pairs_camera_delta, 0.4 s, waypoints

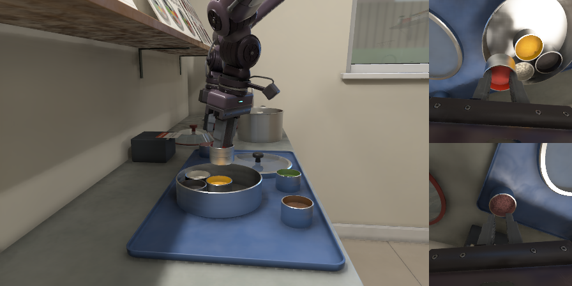R -20 -50 964, -19 97 15, 39 21 -90, 17. L 19 2 685, -16 92 36, -61 20 -77, 29. Base. Camera 280, -1 -97 -24

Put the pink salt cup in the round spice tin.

R: position x=-1 y=+1 z=-2 rotation rx=+0.1 ry=+0.0 rz=+0.1 | L: position x=+0 y=+0 z=-2 grip=+3 | base forward=+0 left=+0 turn_left=+0.0
